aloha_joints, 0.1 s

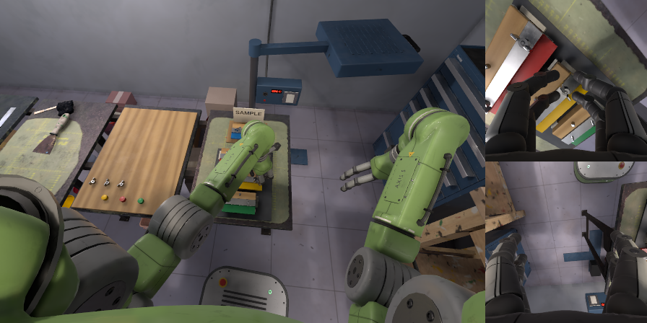R joints 18 -31 96 52 111 158 4, 433 -311 204, 0 0 -100, 0 100 0, 126, tips 18 -74 147, 18 74 147, -18 74 147, -18 -74 147. L joints -22 -15 85 20 34 -101 98, 497 16 59, 7 -7 -100, -72 -69 0, 19, tips 19 18 146, 18 -17 147, -18 -17 147, -18 17 147. Torso joints 749. Base. Camera 101 11 782, 52 9 -85, 17 -99 0
[-0.389, -0.270, 1.484, 0.347, 0.588, -1.771, 1.703, 0.15, 0.019, 0.018, 0.146, 0.018, -0.017, 0.147, -0.018, -0.017, 0.147, -0.018, 0.017, 0.147, 0.311, -0.546, 1.677, 0.900, 1.943, 2.755, 0.062, 1.00, 0.018, -0.074, 0.147, 0.018, 0.074, 0.147, -0.018, 0.074, 0.147, -0.018, -0.074, 0.147, 0.749, 0.000, 0.000, 0.000]

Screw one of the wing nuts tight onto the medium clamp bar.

[-0.395, -0.278, 1.500, 0.312, 0.524, -1.708, 2.062, 0.15, 0.019, 0.018, 0.146, 0.018, -0.018, 0.147, -0.018, -0.017, 0.147, -0.018, 0.017, 0.147, 0.311, -0.546, 1.677, 0.900, 1.943, 2.755, 0.062, 1.00, 0.018, -0.074, 0.147, 0.018, 0.074, 0.147, -0.018, 0.074, 0.147, -0.018, -0.074, 0.147, 0.749, 0.000, 0.000, 0.000]
